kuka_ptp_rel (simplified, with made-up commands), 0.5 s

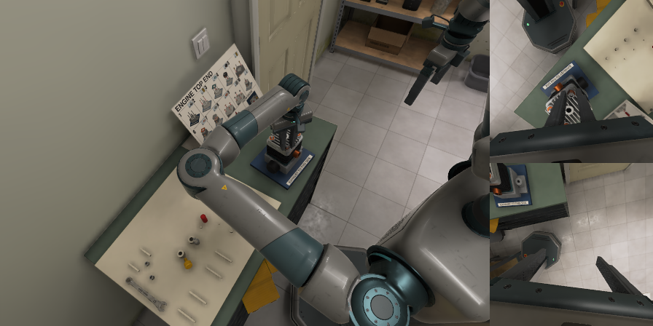R joints 159 -16 130 133 35 51 109, 354 -401 327, 0 0 -100, 0 -100 0, 128. L joints 95 17 -89 104 -84 92 -111, 542 -5 189, 0 0 -100, 31 95 0, 25. Torso joints 742. Base. Camera 168 412 988, 44 -27 -86, -62 -78 -6

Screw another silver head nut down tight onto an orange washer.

R: PTP_REL {A1 0.05, A2 -0.09, A3 0.01, A4 0.04, A5 0.00, A6 0.04, A7 0.03}
L: PTP_REL {A1 4.15, A2 4.25, A3 2.93, A4 1.52, A5 5.08, A6 3.48, A7 4.63}
